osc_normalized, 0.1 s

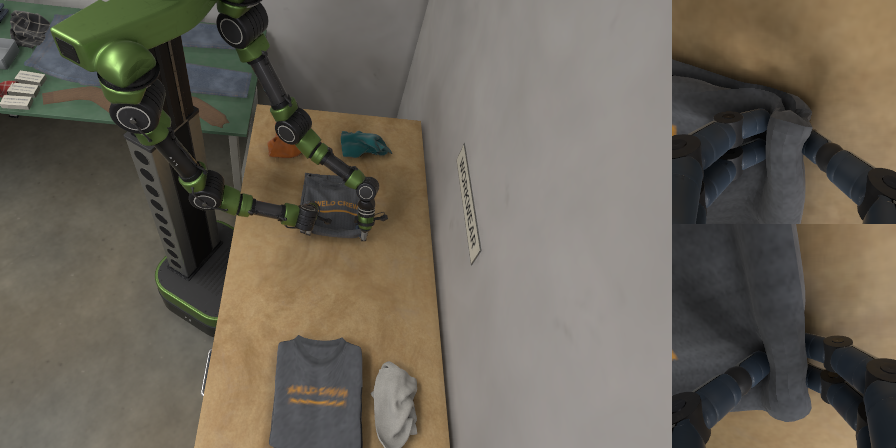R 430 120 824, -9 15 -98, 25 -95 -17, 16, tips 0 -17 146, 12 16 147, -12 14 148. L 615 214 825, -8 15 -98, 57 -80 -17, 17, tips 0 17 146, 12 -17 147, -12 -17 147. Base. Camera 935 -848 2432, -21 53 -82, 86 50 10

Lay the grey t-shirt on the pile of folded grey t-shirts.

[-0.001, 0.006, -0.002, 0.000, 0.000, 0.000, 1.00, 0.000, 0.006, 0.001, 0.000, -0.013, -0.004, 0.000, -0.014, 0.002, 0.000, 0.000, 0.000, 0.000, 0.000, 0.000, 1.00, 0.000, -0.013, 0.001, 0.000, 0.014, 0.001, 0.000, 0.008, 0.001, 0.000, 0.000, 0.000]
